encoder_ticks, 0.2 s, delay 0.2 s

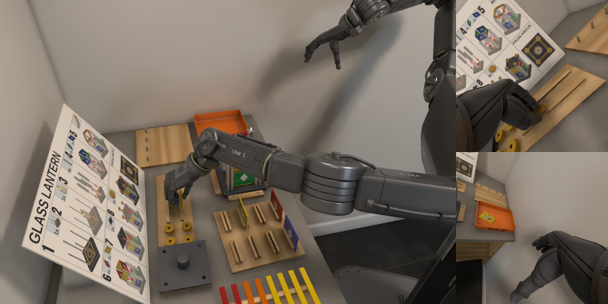R joints 11 125 13 132 98 -67 67, 400 -309 251, 0 0 -100, 95 -32 0, 81, tips 13 -10 103, 18 89 104, 3 90 105, -11 90 102, -24 88 86. L joints 97 12 -118 52 74 -57 74, 724 127 38, 3 1 -100, -93 -36 -4, 5, tips 13 -28 104, 18 -45 105, 3 -45 105, -10 -46 102, -23 -46 92. Torso joints 655. Base. Camera 450 691 695, 19 -75 -64, -97 -23 -1
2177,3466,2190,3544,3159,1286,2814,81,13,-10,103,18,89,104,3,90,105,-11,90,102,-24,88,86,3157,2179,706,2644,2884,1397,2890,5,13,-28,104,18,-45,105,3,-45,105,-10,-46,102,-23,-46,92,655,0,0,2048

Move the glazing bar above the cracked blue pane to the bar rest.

2177,3466,2190,3544,3160,1287,2814,81,13,-10,103,18,89,104,3,90,105,-11,90,102,-24,88,86,3151,2173,708,2630,2890,1392,2882,0,12,-36,102,18,-41,103,4,-42,104,-10,-47,102,-23,-47,91,655,0,0,2048
